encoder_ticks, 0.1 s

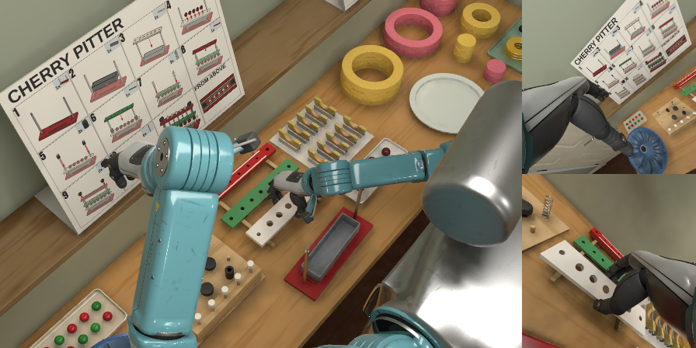R joints 31 22 -56 99 5 -77 58, 468 -100 51, 0 0 -100, 100 -3 0, 44, tips 15 16 124, 24 75 125, 6 75 125. L joints 125 54 -61 99 91 -115 44, 390 299 617, 0 0 -100, -100 0 0, 96, tips 15 12 123, 21 -106 124, 4 -106 125. Torso joints 439. Base. Camera -44 588 1383, 38 -44 -82, -76 -65 0
2405,2298,1414,3172,2102,1174,2711,44,15,16,124,24,75,125,6,75,125,3469,2661,1352,3170,3084,738,2552,96,15,12,123,21,-106,124,4,-106,125,439,0,0,2048

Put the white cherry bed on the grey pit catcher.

2425,2323,1419,3292,2137,1073,2706,29,17,43,118,23,60,122,6,61,121,3469,2661,1352,3170,3084,738,2552,96,15,12,123,21,-106,124,4,-106,125,439,0,0,2048
